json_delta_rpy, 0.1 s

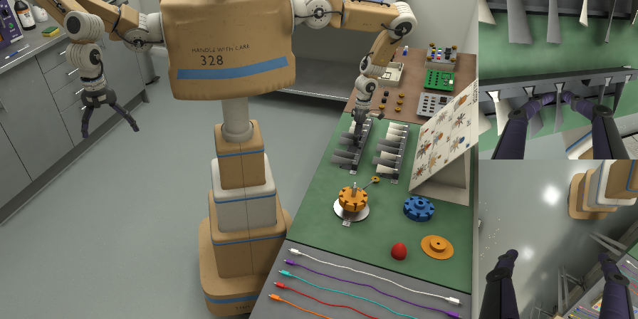R 272 -385 1167, 0 0 -100, 0 100 0, 126, tips 0 -74 146, 0 74 147. L 26 477 811, 19 -12 -97, 84 -50 23, 13, tips 0 16 146, 0 -14 147. Base. Camera 1265 -62 1809, -77 4 -63, 11 99 -8

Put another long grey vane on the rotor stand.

{}
